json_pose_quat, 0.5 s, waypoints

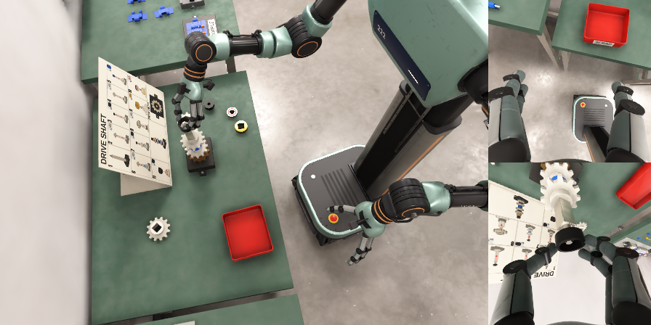R 640 -197 263, 49 36 -80, -43 89 14, 34, tips 0 -27 145, 12 29 147, -12 21 145. L 330 280 203, 50 0 -87, 0 -100 0, 126, tips 0 75 145, 12 -74 147, -12 -74 147. Base. Camera 584 381 1155, -7 -39 -92, -94 34 -7
{"right": {"position": [0.640, -0.197, 0.263], "rotation": [0.290, -0.191, 0.928, 0.134], "gripper": 0.034, "thumb": [0.000, -0.027, 0.145], "index": [0.012, 0.029, 0.147], "middle": [-0.012, 0.021, 0.145]}, "left": {"position": [0.330, 0.280, 0.203], "rotation": [0.000, 0.966, -0.001, 0.258], "gripper": 0.126, "thumb": [0.000, 0.075, 0.145], "index": [0.012, -0.074, 0.147], "middle": [-0.012, -0.074, 0.147]}, "base": [0.000, 0.000, 0.000]}

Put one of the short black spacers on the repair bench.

{"right": {"position": [0.601, -0.209, 0.285], "rotation": [0.289, -0.192, 0.928, 0.134], "gripper": 0.019, "thumb": [0.000, -0.019, 0.143], "index": [0.012, 0.019, 0.145], "middle": [-0.012, 0.020, 0.145]}}
